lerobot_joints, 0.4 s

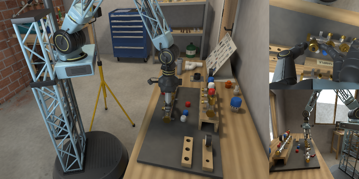R joints 32 38 -2 116 3 26 -110, 546 -323 138, 0 0 -100, 27 96 0, 42, tips 0 -34 176, 30 124 158, 0 31 178, -30 125 157. Torso joints 586. Base. Camera 303 -1137 733, 8 86 -51, 99 -13 -7
{"j1.pos": 31.6, "j2.pos": 38.3, "j3.pos": -2.3, "j4.pos": 115.7, "j5.pos": 2.8, "j6.pos": 26.0, "j7.pos": -110.2, "grip.pos": 27, "thumb_x.pos": 0.0, "thumb_y.pos": -33.8, "thumb_z.pos": 176.2, "index_x.pos": 30.3, "index_y.pos": 123.7, "index_z.pos": 158.0, "middle_x.pos": 0.0, "middle_y.pos": 31.2, "middle_z.pos": 178.2, "ring_x.pos": -30.3, "ring_y.pos": 124.6, "ring_z.pos": 156.7, "t1.pos": 585.5, "forward.pos": 0.0, "left.pos": 0.0, "turn_left.pos": 0.0}

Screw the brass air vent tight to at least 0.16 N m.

{"j1.pos": 41.2, "j2.pos": 38.7, "j3.pos": 9.2, "j4.pos": 115.8, "j5.pos": -12.7, "j6.pos": 26.3, "j7.pos": -140.4, "grip.pos": 28, "thumb_x.pos": 0.0, "thumb_y.pos": -33.6, "thumb_z.pos": 176.2, "index_x.pos": 30.3, "index_y.pos": 125.6, "index_z.pos": 156.1, "middle_x.pos": 0.0, "middle_y.pos": 31.4, "middle_z.pos": 178.2, "ring_x.pos": -30.3, "ring_y.pos": 124.7, "ring_z.pos": 156.7, "t1.pos": 585.5, "forward.pos": 0.0, "left.pos": 0.0, "turn_left.pos": 0.0}
